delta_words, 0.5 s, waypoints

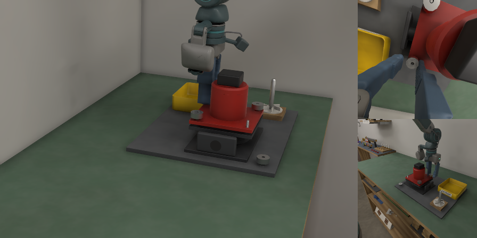R 77 399 1174, -1 100 0, -31 -1 -95, 34. Camera 488, 1 36 93, 100 -4 0

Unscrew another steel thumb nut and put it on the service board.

R left 5 away 7 cw 36 tipright 1 close 1
